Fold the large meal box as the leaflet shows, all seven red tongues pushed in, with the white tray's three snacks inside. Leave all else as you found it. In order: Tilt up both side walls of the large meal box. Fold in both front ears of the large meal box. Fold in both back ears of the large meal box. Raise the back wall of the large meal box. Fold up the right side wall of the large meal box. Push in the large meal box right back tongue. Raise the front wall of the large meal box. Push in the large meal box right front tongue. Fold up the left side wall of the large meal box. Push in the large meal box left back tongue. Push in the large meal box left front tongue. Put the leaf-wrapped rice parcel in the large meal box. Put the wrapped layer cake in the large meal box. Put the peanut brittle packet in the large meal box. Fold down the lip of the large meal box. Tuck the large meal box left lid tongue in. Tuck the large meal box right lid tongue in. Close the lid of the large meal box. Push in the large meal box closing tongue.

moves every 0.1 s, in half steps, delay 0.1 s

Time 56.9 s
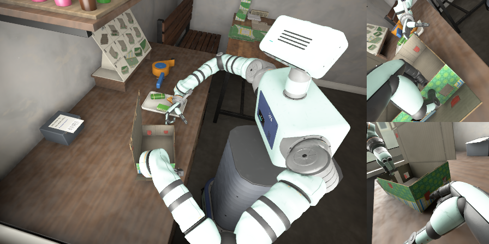C545 R504671414536550421409500459061t513489603i513589604m505536562e564634505 L492666356500600500502500400000t517469591i516459591m505463552e537632278

R499500474
R503498476
R504496480
R502496487
hold
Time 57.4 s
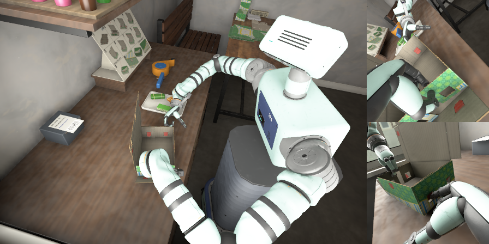C545 R504671409536550421409500459061t513489603i512589604m505536562e561634503 L492666355500600500501500400000t515469591i516459592m505463552e537632278

R503498497i502500500
hold
R503496500 Lt500484489i504515487
R498490507i502499500 Lt499494497i501506496
R493484517i502499500e498490504 Lt500501500i500499500
R488478529i501500500
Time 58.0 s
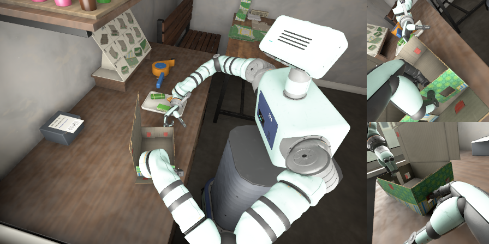C545 R503670411536550421409500459060t513489603i514588603m505536562e561633504 L492666355500600500501500400000t515470591i517459592m505463552e537632278

R482472534501498502500i499501500 Lt500502500i499498501
R462458517511492509500 Lt500503500i499497501
R444446493522486516500 Lt500506500i499493501m500500502
R438442480527482519500 Lt499510500i498487500
R441442474528482521500 L502492499t498513500i498484499m500500504
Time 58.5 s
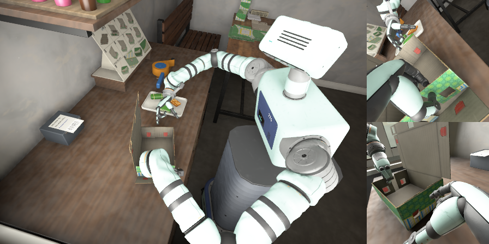C545 R491659414538564433414497450061t513489603i513589603m505536562e551625501 L492666356500600500502500400007t515476591i515451593m505463554e537632278

R456452461527482519500 L503468497t497514500i498482499m500500505
R473466447527482519500 L503444497500498500500t498515506i498482502m500500505
R490478430528482521500 L501444489503492495500t500515511i499482509m500500505
R502488416527482522500 L499458477508486488500t500516512i499483513m500501504
R506496413527482522500 L498474467514480483500t501517506i500485508
